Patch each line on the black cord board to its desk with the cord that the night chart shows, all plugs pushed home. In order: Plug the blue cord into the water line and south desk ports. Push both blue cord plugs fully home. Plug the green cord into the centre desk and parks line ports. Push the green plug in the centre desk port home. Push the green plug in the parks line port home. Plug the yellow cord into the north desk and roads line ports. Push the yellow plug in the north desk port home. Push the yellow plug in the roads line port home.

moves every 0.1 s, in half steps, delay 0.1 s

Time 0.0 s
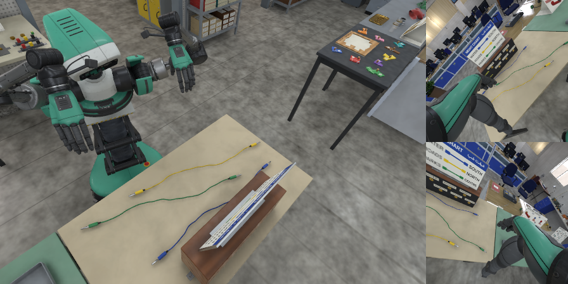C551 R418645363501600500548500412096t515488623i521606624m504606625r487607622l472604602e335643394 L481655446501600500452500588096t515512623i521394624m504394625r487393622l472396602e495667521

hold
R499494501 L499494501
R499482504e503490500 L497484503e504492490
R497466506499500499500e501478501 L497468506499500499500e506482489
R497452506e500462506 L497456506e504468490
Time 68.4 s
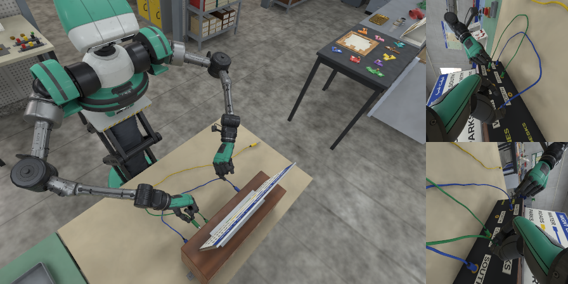C551 R501719328544578456571500570000t515536625i516556627m507544574r490540566l479539560e382670339 L538713374547576455569500572019t515477625i516429626m506456574r490460566l478461560e523664493

Rt500507498i501491497m500500499r500500499l500500499
R501498499t501512496i502487496m500500497r500500497l500500497
R503498497t501515495i502486495l501500497
R507498493t501516496m500500497r500500497
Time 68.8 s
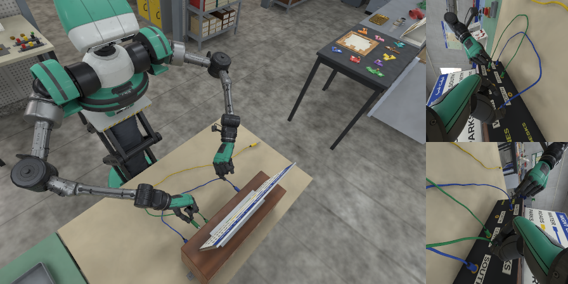C551 R501719328544578456571500570000t515535625i517551626m507544573r490540564l479539558e382670339 L538713374547576455569500572019t515477625i516429626m506456574r490460566l478461560e523664493

R510498490m500500497r500500497l501501497
R514496486m500500497
R517496483t500515495m500500497r500500497
R518498478m500500497r500500497l500500498
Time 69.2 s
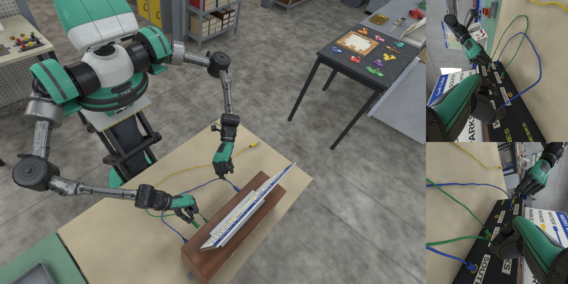C551 R502719327544579456571500570000t517535626i517551625m507544569r491540561l479540555e384670339 L538713374547576455569500572019t515477625i516429626m506456574r490460566l478461560e523664493

R517500477t499517495i503487495m500500497l500500498
Rm500500497r499501497l500500498
hold
Rt496512496i498491496m500501498l500501499
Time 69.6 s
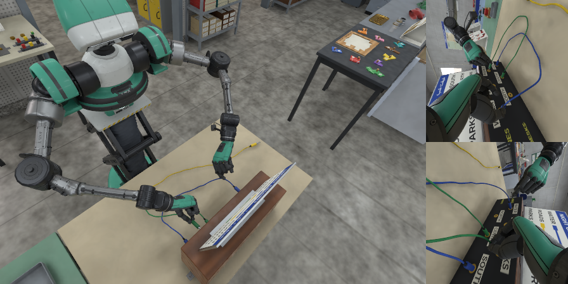C551 R503718327543579457571500570000t521536626i521550626m507544565r490541558l479540552e385670339 L537712375547576455569500572019t515477625i516429626m506456574r490460566l478461560e523664493

Rm500501500r500501500l500501501
hold
R510500484m500500502r500501502
R504498493
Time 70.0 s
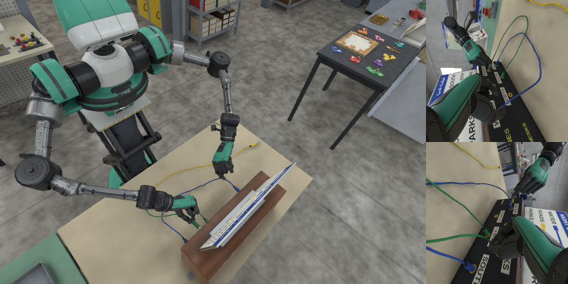C551 R503719327543579457571500571000t519535625i518551625m507545565r490542558l479541553e386671339 L537712375547576455569500572019t515477625i516429626m506456574r490460566l478461560e523664493

R501498496
R501500496
L501500499
hold
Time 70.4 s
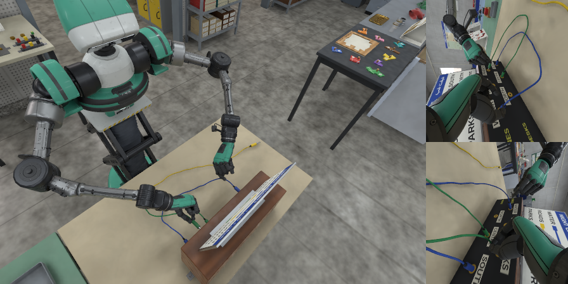C551 R503718327544579456571500570000t518535625i517551625m507545566r490542559l479541553e384670339 L538713374547576455569500572019t515477625i516429626m506456574r490460566l478461560e523664493

hold
hold
Ri501491497m500499501r500499500l500500501
Rt497507498i500496499m500499503r500499502
Rt497500499i499506500m500499505r500500503l500500502
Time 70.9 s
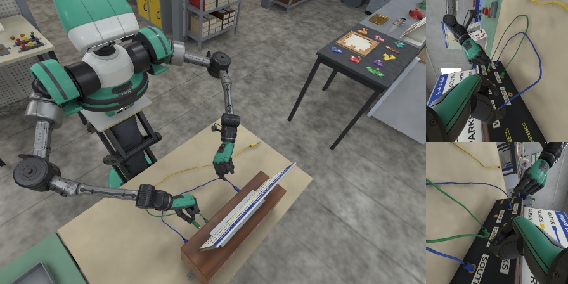C551 R503718327544579456571500570000t518535625i517551625m507545566r490542559l479541553e384670339 L538713374547576455569500572019t515477625i516429626m506456574r490460566l478461560e523664493

Rt497494499i498513500m500500506r500500504l501498504
Rt498493499i498517500m500500505
Rt498493499i498517499r500500502l500499504
Rt499497500i499506499r500500502l500500502
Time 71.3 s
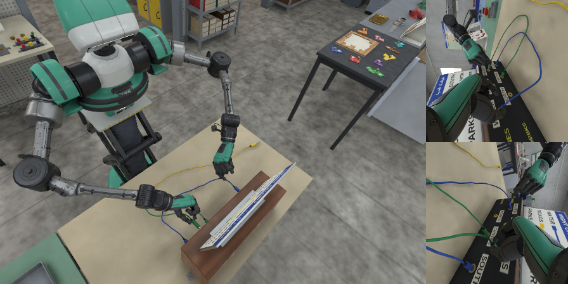C551 R503718327544578456571500570002t516533624i516557626m507543572r490541563l479539557e384670339 L538713374547576455569500572019t515477625i516429626m506456574r490460566l478461560e523664493

Ri500499499
Rt500501500i500496500r500499501
Rr500499501
hold
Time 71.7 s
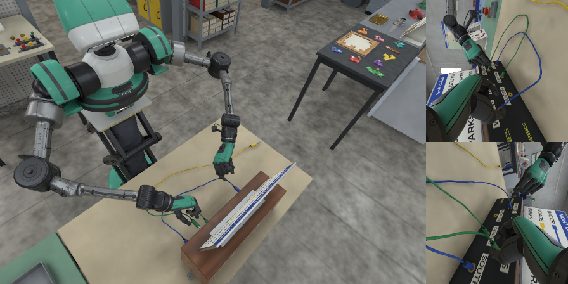C551 R503718327544578456571500570012t514528624i515567625m507543574r490541565l479539559e384670339 L538713374547576455569500572019t515477625i516429626m506456574r490460566l478461560e523664493

hold
R499500501
R496500504
R493500507
R490506507
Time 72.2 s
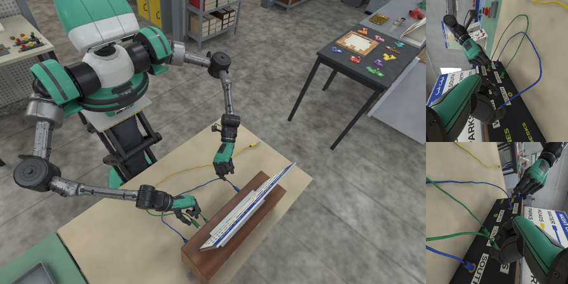C551 R503718327544578456571500570010t515529624i515565625m507543574r490540566l479539559e384670339 L538713374547576455569500572019t515477625i516429626m506456574r490460566l478461560e523664493

R492510506
R494510506
hold
R500500500
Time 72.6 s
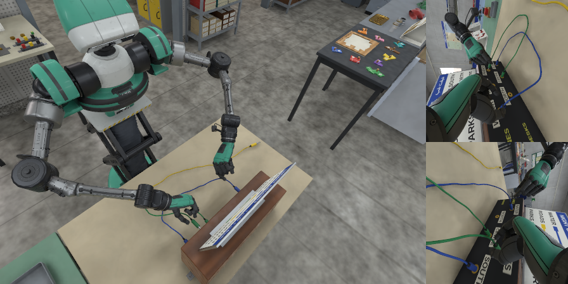C551 R502720328544578456571500570010t515529624i515565625m507543574r490540566l479539559e383671339 L538713374547576455569500572019t515477625i516429626m506456574r490460566l478461560e523664493

hold
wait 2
R499500501t500501500i500497500
R496500502t500503500i500495500
hold
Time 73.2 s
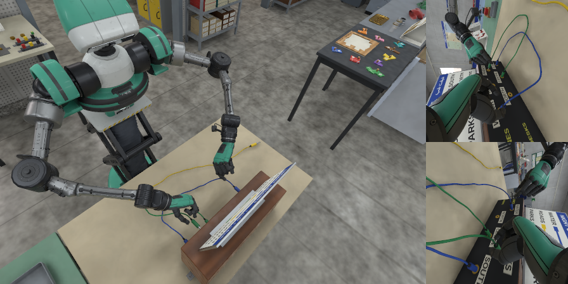C551 R501720328544578456571500570009t515530624i515564625m507543574r490540566l479539559e383671339 L538713374547576455569500572019t515477625i516429626m506456574r490460566l478461560e523664493

Rt500503500i500495500
R500498500t500503500i500495500
Rt500503500i501495500
Rt500503501i501494500
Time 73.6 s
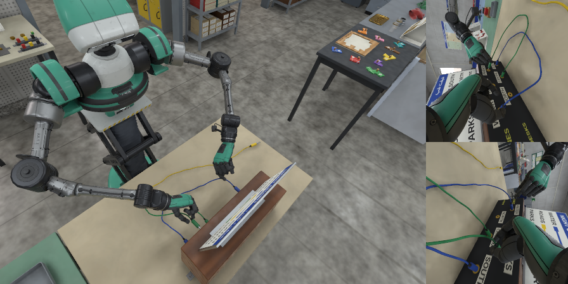C551 R501720328544578456571500570002t515533624i516557626m507543574r490540566l479539559e382671339 L538713374547576455569500572019t515477625i516429626m506456574r490460566l478461560e523664493

Rt500503501i501494500
R501498499t500504500
R504496498t500504499i500498499
R508496494t501507498i501493498
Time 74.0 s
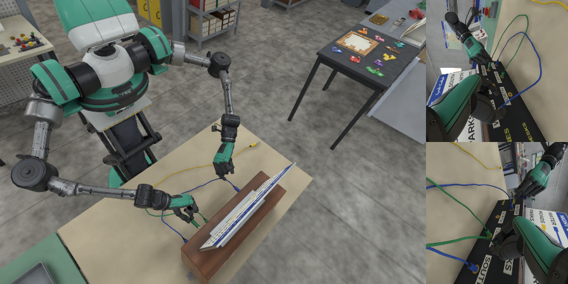C551 R501720328544578456571500570000t515535625i517553626m507543574r490540566l479539559e382671339 L538713374547576455569500572019t515477625i516429626m506456574r490460566l478461560e523664493

R511498488t501512496i502489496m500500497r500500497l500501498
R514500486t501515495i502487495l501500497
R512498484m500500497r500500497l501501497
R514498483m500500497r500500497l501501498
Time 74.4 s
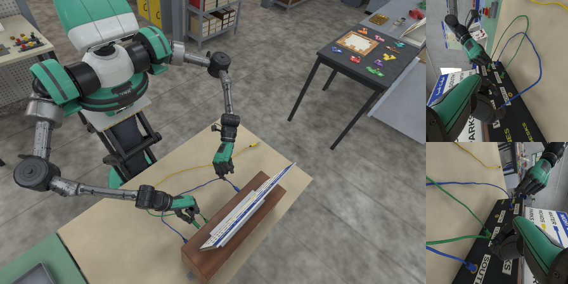C551 R503719327544578456571500570000t516536625i517552626m507543571r490540563l479539557e384671339 L538713374547576455569500572019t515477625i516429626m506456574r490460566l478461560e523664493

R512498484m500500497r500500497l500500498
Rm500500497l500500498
Rm500500497r500500497l500500498
hold
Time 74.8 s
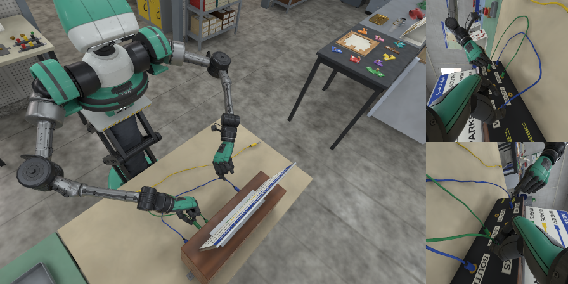C551 R504720326543579456571500571000t517537624i517551625m507544567r490540560l479540554e386671340 L538713374547576455569500572019t515477625i516429626m506456574r490460566l478461560e523664493

Rm500500497r500501497l500501498
hold
R508496486
R514496480m500501498r499501499l500501499
R518496476
R521496473
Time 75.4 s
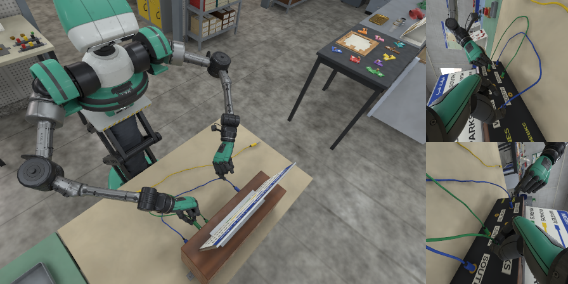C551 R504720326543579457571500571000t518537624i517550625m507544564r490541557l478541552e387671340 L538713374547576455569500572019t515477625i516429626m506456574r490460566l478461560e523664493

R519496474r500501499l500500499
hold
R503496489
R494496497e491490495
